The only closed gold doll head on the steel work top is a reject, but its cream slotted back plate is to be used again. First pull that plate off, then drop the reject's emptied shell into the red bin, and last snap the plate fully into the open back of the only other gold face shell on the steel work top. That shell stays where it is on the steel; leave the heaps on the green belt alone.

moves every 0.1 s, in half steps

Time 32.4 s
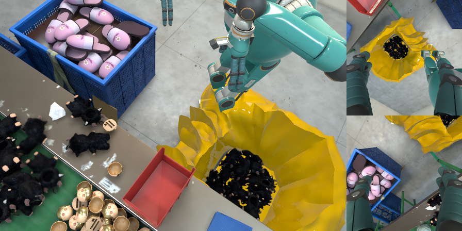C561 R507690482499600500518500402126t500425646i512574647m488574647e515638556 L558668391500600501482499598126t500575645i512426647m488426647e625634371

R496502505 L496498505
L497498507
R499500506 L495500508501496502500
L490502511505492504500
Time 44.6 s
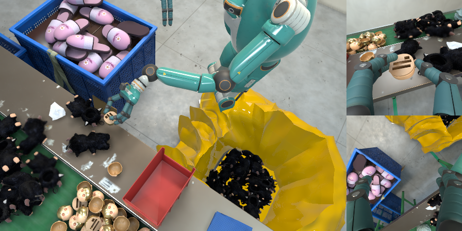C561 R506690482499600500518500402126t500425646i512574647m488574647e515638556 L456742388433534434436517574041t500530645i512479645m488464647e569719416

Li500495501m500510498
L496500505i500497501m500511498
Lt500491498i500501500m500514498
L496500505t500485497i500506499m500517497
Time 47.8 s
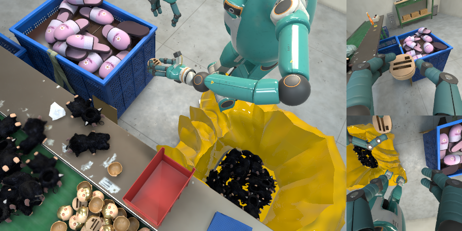C561 R508683462500600500429500571067t500457646i512542647m488542647e523627536 L503714434432535565573526563044t500531646i512476645m488465647e602660367

R499494487498526501500e511490481 L536474567498538497500t500492498i500501500m500513498
R497496492497518499500e507494488 L533460569498536497500t500487497i500505499m500516497
L528444573496534498500
L517432563497526499500t500488497
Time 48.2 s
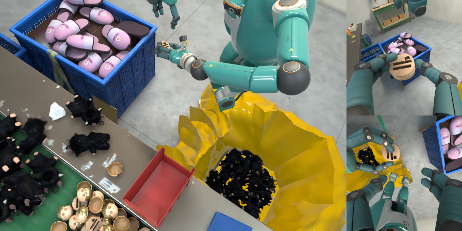C561 R508682460500600499438501578067t500457646i512542647m488542647e525626533 L511704448451537579587526542040t500530646i512479645m488465647e597649369

L504438547497516499500t500491498i500499500m500513498
L496448534500508500500t500494499i500497501m500511498
R496500505500500500500 L492458524500504500500t500496499i500495501m500510498
L493474514m500509499
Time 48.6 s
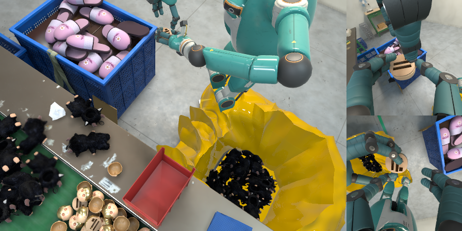C561 R508682460500600500438500578067t500457646i512542647m488542647e525626533 L511693454456537582589526537043t500531646i512476645m488465647e595642370

L495488508
Lt500492498i500501500m500512498
Lt500487497i500505499m500515497
Lt500485496i500507498m500517496
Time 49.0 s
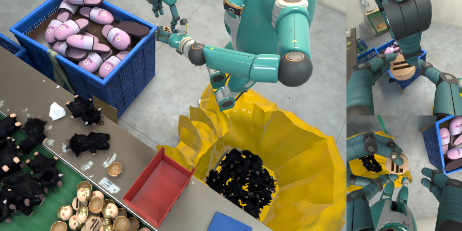C561 R508682460500600500438500578067t500457646i512542647m488542647e525626533 L511692454456537582589526537041t500530645i512478645m488465647e595641371

Li500505499
R497500507 Lt500489497i500501500m500514497
R495500510 Lt500493499i500497501m500513498
Lt500496500i500494502m500510499
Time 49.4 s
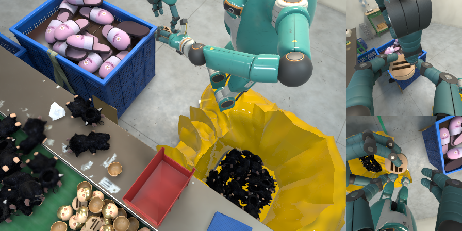C561 R508682460500600500438500578067t500457646i512542647m488542647e525625533 L511692454456537582589526537041t500530645i512479645m488464647e595641371

Lt500497500
Lt500497499i500495501m500509499
Lm500508499
Lt500495499i500499500m500509499
R496504500498500501500 Lt500491498i500502499m500511498
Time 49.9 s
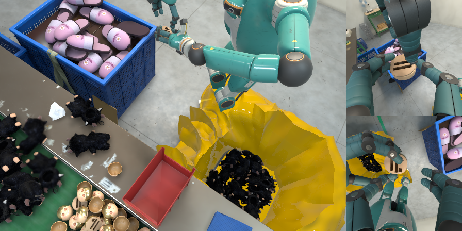C561 R508682460500600500438500578067t500457646i512542647m488542647e525625534 L511692454456537582589526537045t500532646i512474646m488466647e595641370

R495510489498500504500 Lt500486497i500506498m500515497
R497516481499500506500 Lt500484496i500508498m500517496
R497522481499500506500 Lt500486497i500505499
R496526486 Lt500491498i500501500m500513498
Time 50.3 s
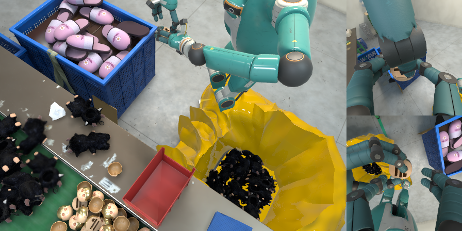C561 R507685456497600499438499578067t500457646i512542647m488542647e526627530 L511692454456537582589526537037t500528645i512481644m488466647e595641370

R493526497 Lt500494499i500497501m500511498
R496524505 L497500507t500496499i500495501m500509498
R497518507 Lt500497500m500508499
R496512505 Lt500498499i500496501m500507499
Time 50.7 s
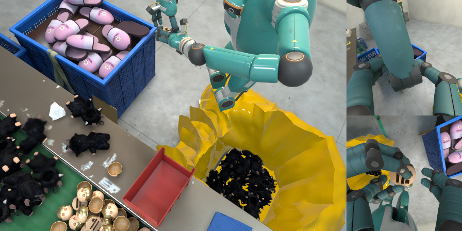C561 R507690455496600499438499578067t500457646i512542647m488542647e525630529 L511692454456537582589526537040t500529646i512477645m488467647e595641371

R496506505500500500500 Li500497501
Lt500498499i500497501m500506499
hold
Lt500495499i500501500m500507499
R499502506498506504500i500499500m500499500 Lt500491498i500503499m500510498
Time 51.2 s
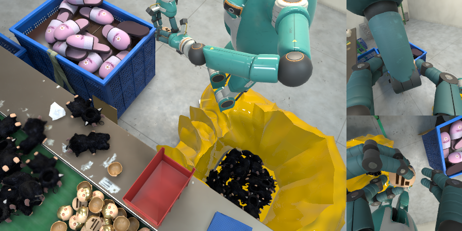C561 R507691455496600499438498578067t500457646i512542647m488542647e525630529 L511692454456537582589526537043t500531645i512474646m488467647e595641370

R502506506495516510500 Li500504499
R500506507493518512500 Lm500509499
R499504506494512506500 Lt500495499i500499500m500508499
Lt500496499m500507499
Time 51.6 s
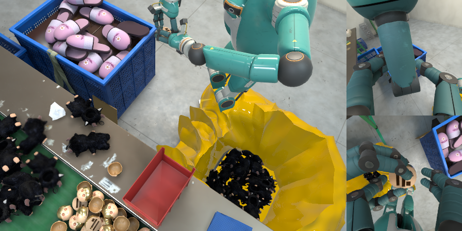C561 R507692455489599496446497584067t500457646i512541647m488541647e525628531 L511692454456537582589526537040t500529645i512477645m488467647e595641370

R497500507500500500500 Lt500497500i500497501m500507499
Rt500507500i500492500m500492500 Lt500498500m500506499
Rt500512500i500488500m500488500
Rt500512500i500488500m500488500 Li500499500
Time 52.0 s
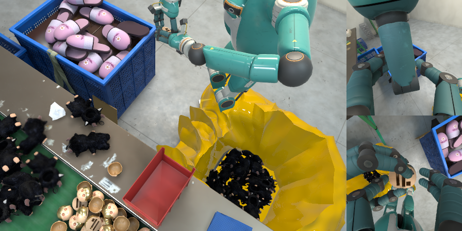C561 R507692455489599496446497584055t500462646i512535647m488535647e525628531 L511692454456537582589526537043t500531646i512474646m488467647e595641371

Rt500502500i500500499m500500499 Li500499500m500505499
Rt500510497i500495498m500496498
Rt500523493i500486496m500486496 Li500499500
Rt500531489i500479495m500479495
